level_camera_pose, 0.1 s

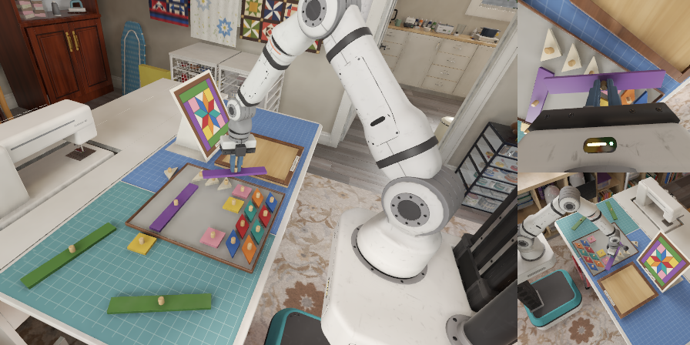R -10 575 790, 0 100 0, 95 0 30, 12. Base. Camera 662, 7 59 80, 99 -12 0
R498644447500600500595500530012 B500500500

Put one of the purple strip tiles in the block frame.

R506644457500600501600500507000
